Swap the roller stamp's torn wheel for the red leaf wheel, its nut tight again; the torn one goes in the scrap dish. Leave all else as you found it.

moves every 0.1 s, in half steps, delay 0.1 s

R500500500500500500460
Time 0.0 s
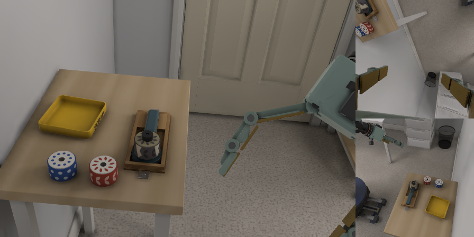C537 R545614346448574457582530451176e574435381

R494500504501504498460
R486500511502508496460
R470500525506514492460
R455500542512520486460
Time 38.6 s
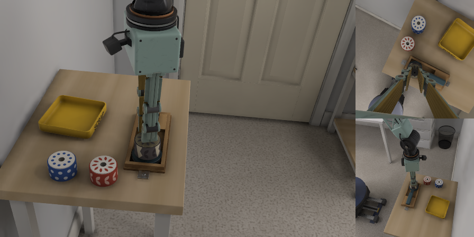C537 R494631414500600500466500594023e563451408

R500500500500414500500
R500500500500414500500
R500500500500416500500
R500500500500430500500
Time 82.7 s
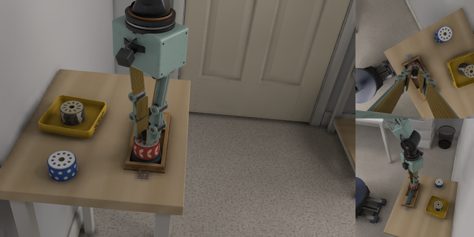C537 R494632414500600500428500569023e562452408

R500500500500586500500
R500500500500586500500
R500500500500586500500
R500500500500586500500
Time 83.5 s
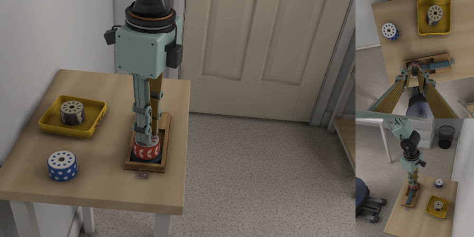C537 R494632414500600500543500590023e562452408

R500500500500586500500
R500500500500586500500
R500500500500586500500
R500500500500586500500
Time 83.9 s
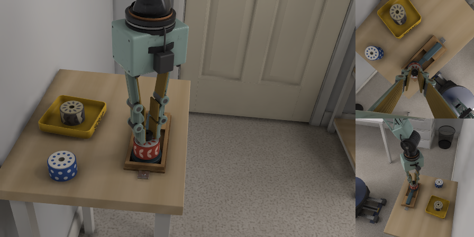C537 R494632414500600500588500548023e562452408

R500500500500586500500
R500500500500586500500
R500500500500586500500
R500500500500584500500
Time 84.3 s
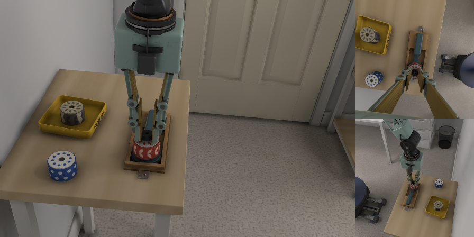C537 R494632414500600500599500487023e562451408

R500500500500586500500
R500500500500586500500
R500500500500586500500
R500500500500584500500
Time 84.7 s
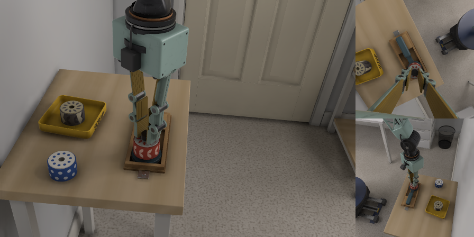C537 R494632414500600500573500432023e562452408

R500500500500568500512
R500500500500536500500
R500500500500494500500
R500500500500450500500
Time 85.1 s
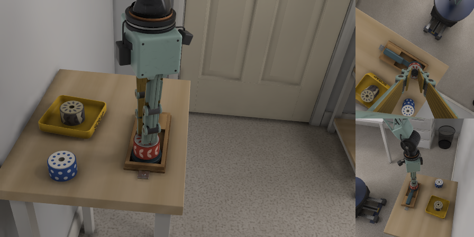C537 R494632414500600500535500406026e562452408

R500498500500422500500
R500498500500414500500
R500500500500414500500
R500502500500414500500
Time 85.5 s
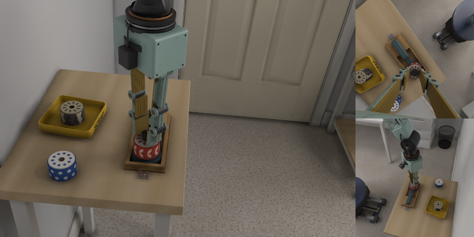C537 R494632414500600500573500432035e562451407

R500500500500414500500
R500500500500414500500
R500500500500414500500
R500500500500416500500
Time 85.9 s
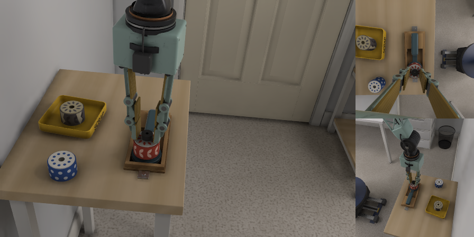C537 R494632414500600500599500488035e562451408

R500500500500416500500
R500500500500414500500
R500500500500414500500
R500500500500416500500
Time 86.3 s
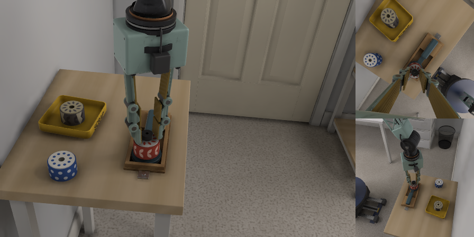C537 R493632414500600500588500548035e562451408

R500500500500416500500
R500500500500414500500
R500500500500414500500
R500500500500414500500
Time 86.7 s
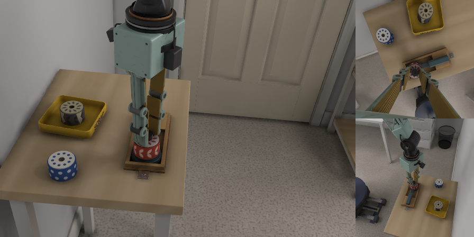C537 R494632414500600500543500590035e562451408

R500500500500414500500
R500500500500416500500
R500500500500416500500
R500500500502414501500
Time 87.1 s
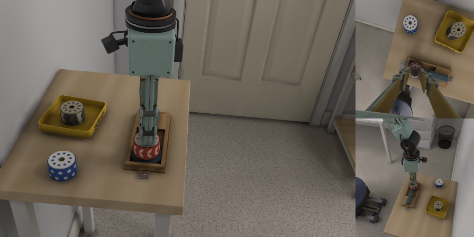C537 R493632414500600499482500598035e562451408

R500500500502414501500
R500500500500416500500
R500500500500416500500
R500500500500414500500
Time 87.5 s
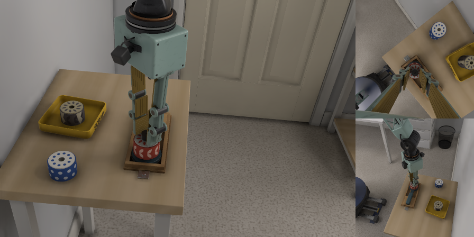C537 R493632414500600500428500569035e562451407

R501500498500414500500
R500500500500414500500
R500500500500416500500
R500500500500416500500
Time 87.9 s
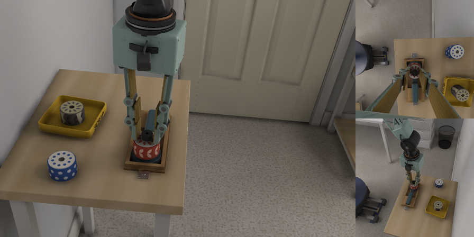C537 R494632414500600500401500514035e562451408

R500502500500414500500
R500500500500414500500
R500500500500416500500
R500500500500414500500
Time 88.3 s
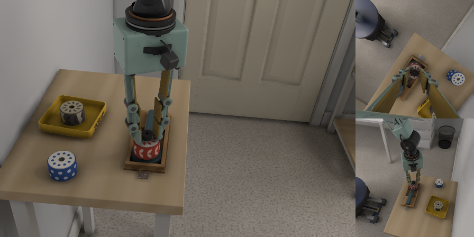C537 R494632414500600500411500454035e562452408

R500500500500420500477
R500500500500446500500
R500500500500478500500
R500500500500496500500
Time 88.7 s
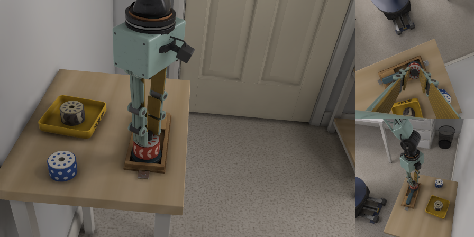C537 R494632414500600500447500415030e562452407

hold
hold
hold
hold
R500500500500534500500
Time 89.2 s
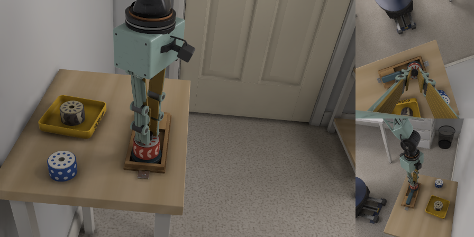C537 R494632414500600500449500414023e562452408

R500500500500568500500
R500500500500586500500
R500500500500586500500
R500500500500586500500
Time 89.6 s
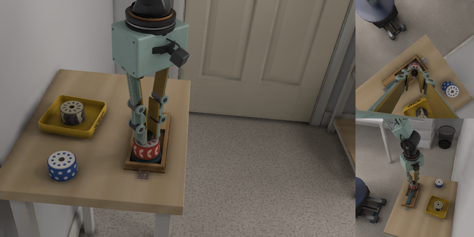C537 R494632414500600500420500440023e562452408

R500500500500586500500
R500500500500584500500
R500500500500584500500
R500500500500586500500
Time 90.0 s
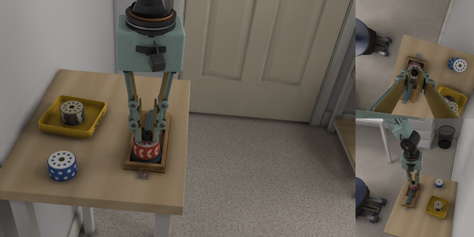C537 R494632414500600500400500498023e562451407

R500500500500586500500
R500500500500586500500
R500500500500586500500
R500500500500586500500
